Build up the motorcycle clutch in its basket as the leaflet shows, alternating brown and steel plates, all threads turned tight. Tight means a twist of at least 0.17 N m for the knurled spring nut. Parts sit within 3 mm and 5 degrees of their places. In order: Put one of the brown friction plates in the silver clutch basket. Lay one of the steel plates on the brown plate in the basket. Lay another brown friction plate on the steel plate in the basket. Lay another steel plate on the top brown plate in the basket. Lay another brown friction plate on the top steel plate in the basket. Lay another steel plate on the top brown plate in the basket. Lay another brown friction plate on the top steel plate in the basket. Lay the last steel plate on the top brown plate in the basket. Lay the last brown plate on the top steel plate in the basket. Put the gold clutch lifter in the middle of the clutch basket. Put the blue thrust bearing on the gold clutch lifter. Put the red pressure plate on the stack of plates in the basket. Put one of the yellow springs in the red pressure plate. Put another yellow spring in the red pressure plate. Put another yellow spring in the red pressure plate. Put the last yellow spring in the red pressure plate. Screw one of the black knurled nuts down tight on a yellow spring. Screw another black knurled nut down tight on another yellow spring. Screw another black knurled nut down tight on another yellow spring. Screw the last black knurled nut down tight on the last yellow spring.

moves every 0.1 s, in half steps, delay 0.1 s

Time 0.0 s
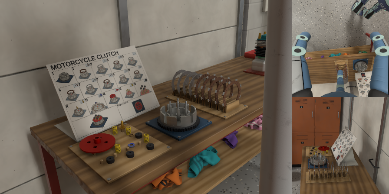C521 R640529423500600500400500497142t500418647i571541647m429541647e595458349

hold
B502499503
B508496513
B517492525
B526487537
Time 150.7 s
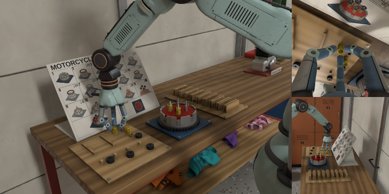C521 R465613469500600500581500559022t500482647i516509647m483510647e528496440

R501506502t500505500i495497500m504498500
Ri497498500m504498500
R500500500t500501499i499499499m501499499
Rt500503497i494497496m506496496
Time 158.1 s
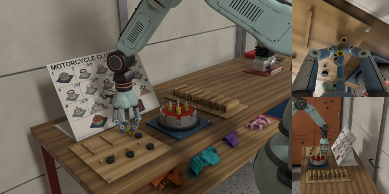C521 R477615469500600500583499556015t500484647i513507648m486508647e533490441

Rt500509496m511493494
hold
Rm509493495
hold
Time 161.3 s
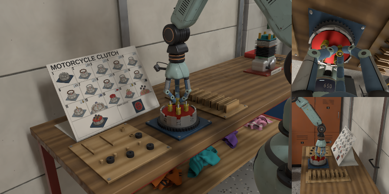C521 R526599494500600500591500542013t500484646i512506646m487507646e562471448

hold
hold
Rt500507497i493496497m507494496
R500498500t500502499i498499499m502498499
R500494500t500499500i501500500m499501500
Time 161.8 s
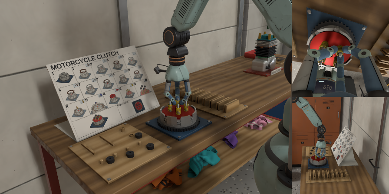C521 R526602494500600500591500542013t500484646i512506646m487507646e561472449

R500488500t500497500i502501500m497502500
R500468500t500495500i504502500m496502500
R497448493500494500500t500482500i516510500m485509500
R480450463500468500500t500486500i515509500m487508500
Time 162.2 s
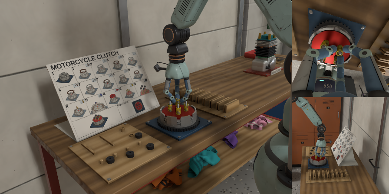C521 R526600494500600500591500542018t500482646i514507647m485509646e562471448

R461466430499438498500i511507500
R446486406499416498500
R439502394498404501500
R436508388498400501500m499500500
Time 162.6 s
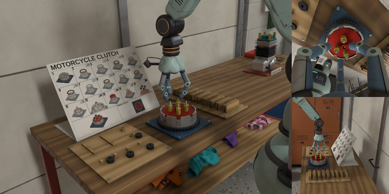C521 R518590480501600501566499575049t500467646i528516647m472517646e563465438

R436512388498400501500
R440524395498406501500
R448540409498416501500
R462556432498432501500
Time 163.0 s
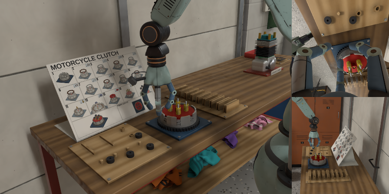C521 R505593456500600501497499600049t500467646i528516647m472517646e556465429

R472568451498448501500
R479564466498462501500
R485550476498474501500
R492528486498486501500
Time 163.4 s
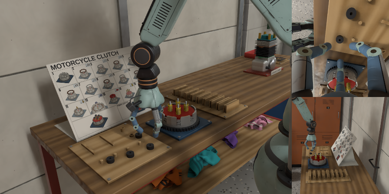C521 R498607444500600500456500590049t500467646i528516647m471517646e545472428

hold
hold
R503500501500500500500
hold
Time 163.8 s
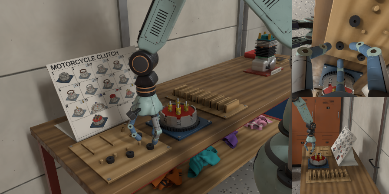C521 R497610442500600500451500587049t500467646i528516647m471517646e542474428

R500502500t500505500i495497500m504497500
R500516500t500511500i489494500m510494500
R502530499t500511500i489494500
R502534499t500511500i489494500m510494500
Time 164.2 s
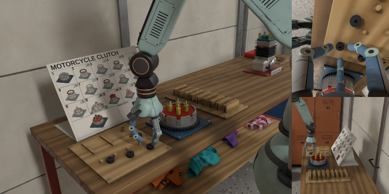C521 R497613442500600500451500587036t500474646i522513647m477513647e542475428

R500528500t500510500i495497499m509495500
R500518500t500504500i495497499m504498500
R500508500t500499500i499499500
Rt500503498i494496497m505497497
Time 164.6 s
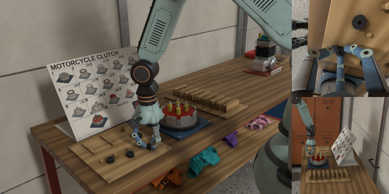C521 R497618442500600500451500587020t500482647i516509647m484510647e538478430

Rt500508496i489494495m510494494
Rt500512494i486492492m514492492
Rt500511495
Ri487493493
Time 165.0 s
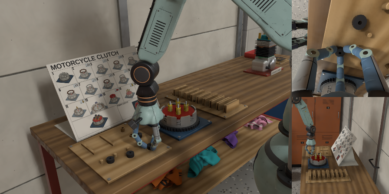C521 R497618442500600500451500587018t500483646i514508646m485509646e538479430

hold
hold
R500476500
R503450503500494500500
R513426514500470500500
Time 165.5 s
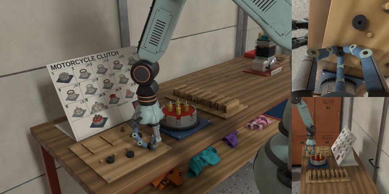C521 R497617442500600500451500587018t500483646i514508646m485509646e539478429

R521414528500444500500
R528410540500424500500
R537422550500414500500m512492494
R547446563499408498500
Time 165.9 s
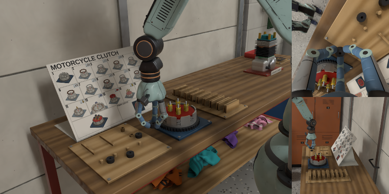C521 R501598448500600500422500563017t500483646i514507646m485509646e552467427

R555470572501406497500i487496494m513490493
R558488579501408497500
R559496581499408498500
R557500576500414500500
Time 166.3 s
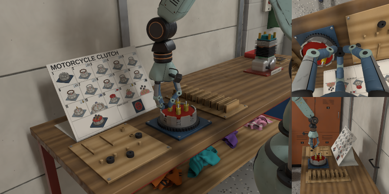C521 R513590463500600500400500499017t500484646i513507646m484509646e562463431

R550502566502426499500
R535512546502448499500
R517520525502470499500
R507516510502486499500
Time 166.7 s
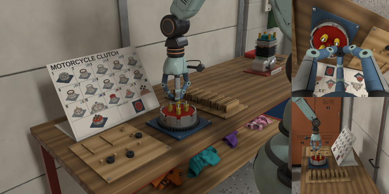C521 R523591477500600499415499447017t500484646i513508646m483508646e566463436

hold
hold
hold
hold
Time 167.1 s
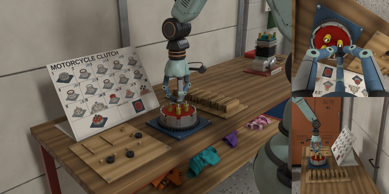C521 R524593478500600500418500442017t500484646i513508646m483508646e565464438

R502504499500496500500
R504508498500492500500
R504510498500482500500
R503510501500462500500
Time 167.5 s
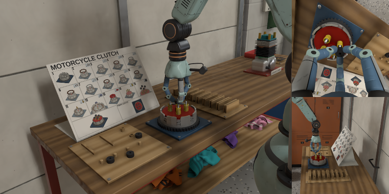C521 R525594478500600500420500440017t500484646i513508646m483508646e565464438

R501510502500438500500
R501506502500414500500
R501502502500398500500i489496495m515492492
R501502502500392500500
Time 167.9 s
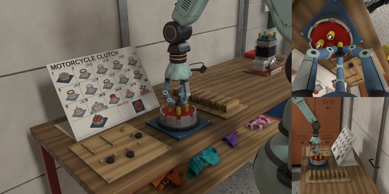C521 R525596479500600500464500407017t500484646i513508646m483508646e564465439

R499502503500396500500
R499504503500402500500
R499506503500414500500
R498506501500440500500
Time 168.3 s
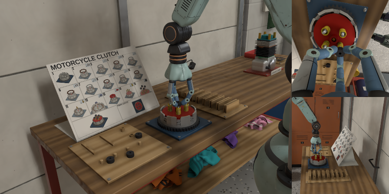C521 R525596479500600500538500407017t500484646i513508646m484509646e564466440

R500506500500464500500
R500504500500484500500
hold
hold
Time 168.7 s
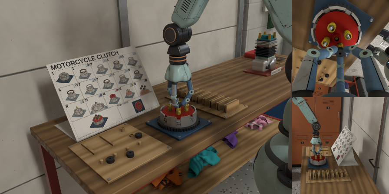C521 R525597479500600500559500419017t500484646i513508646m484509646e563466440

R500500500502548499500
R499502498502596499500
R497502499500612500500
R497500499500612500500
